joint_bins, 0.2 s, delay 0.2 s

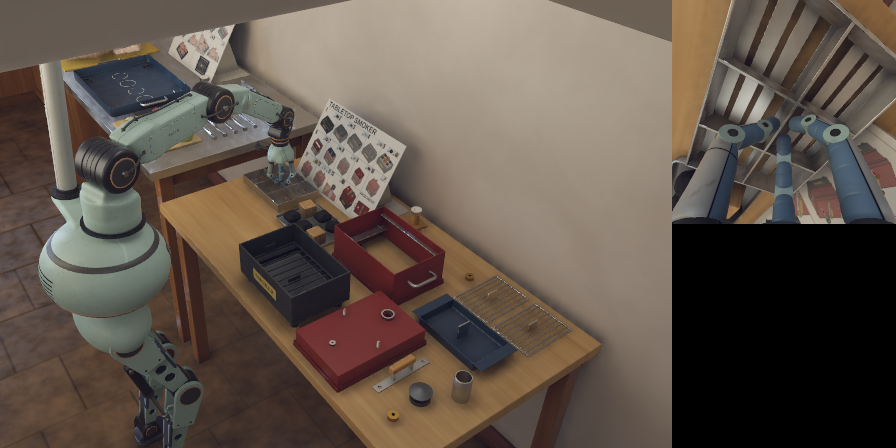R joints -19 75 45 -2 56 20, 632 223 35, 0 0 -100, 100 0 0, 13, tips 0 -14 147, 13 8 147, -13 7 147. Torso joints 311. Base. Camera -436 -1523 1301, 49 65 -58, 81 -59 2

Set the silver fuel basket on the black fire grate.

128 128 129 128 128 128 3 128 128 128 125 126 128 130 127 128 128 128 128 128
